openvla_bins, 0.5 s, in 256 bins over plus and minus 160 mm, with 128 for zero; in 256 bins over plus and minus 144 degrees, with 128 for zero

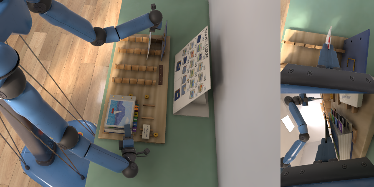R -64 169 1492, -8 -78 62, 0 62 79, 2. L 69 -393 1792, -5 2 100, 99 14 4, 2. Base. Camera 1399, 0 -57 -82

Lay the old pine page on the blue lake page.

128 130 131 128 128 128 0 128 128 128 128 128 128 0 128 128 128
